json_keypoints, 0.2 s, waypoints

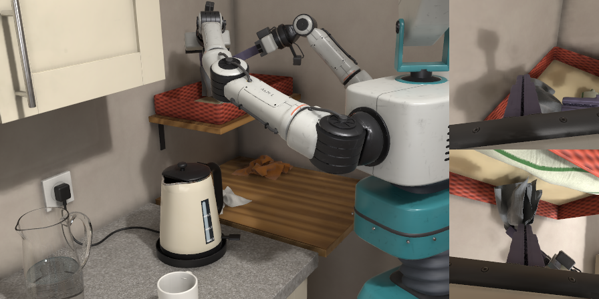R 732 70 405, 65 63 -42, -70 72 0, 2. L 812 112 406, 79 -32 -53, -38 -93 0, 2. Base. Camera -644 870 672, 82 -46 -33, -50 -86 -4
{"right": {"points": [654.0, -5.1, 455.6, 740.1, 62.3, 404.9, 724.4, 78.5, 404.8]}, "left": {"points": [718.1, 150.3, 469.6, 808.4, 101.9, 406.1, 816.5, 122.0, 406.1]}, "base": [0.0, 0.0, 0.000]}

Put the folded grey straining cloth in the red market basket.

{"right": {"points": [641.8, 25.2, 430.4, 727.7, 92.3, 378.7, 710.4, 109.9, 378.6]}, "left": {"points": [705.6, 178.9, 443.9, 795.8, 130.9, 379.7, 804.4, 153.0, 379.7]}, "base": [0.6, 0.0, 0.001]}
